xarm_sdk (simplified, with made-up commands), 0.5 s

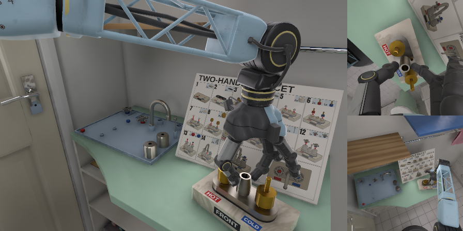R 653 -285 932, 0 0 -100, 81 -58 0, 30, tips 0 -28 176, 30 114 166, 0 25 178, -30 109 169. Camera 249 -393 1250, 73 56 -40, 61 -79 -1
arm.set_servo_cartesian([652.9, -284.7, 932.4, 179.7, 0.0, 54.2])
arm.set_gripper_position(166)
arm.move_thumb(0.0, -27.8, 175.7)
arm.move_index(30.3, 113.6, 166.3)
arm.move_middle(0.0, 25.3, 177.8)
arm.move_ring(-30.3, 108.9, 168.6)

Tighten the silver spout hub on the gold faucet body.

arm.set_servo_cartesian([652.4, -284.7, 932.0, 179.7, 0.0, 102.9])
arm.set_gripper_position(191)
arm.move_thumb(0.0, -30.2, 175.7)
arm.move_index(30.3, 124.5, 156.9)
arm.move_middle(0.0, 27.4, 177.8)
arm.move_ring(-30.3, 124.6, 156.7)
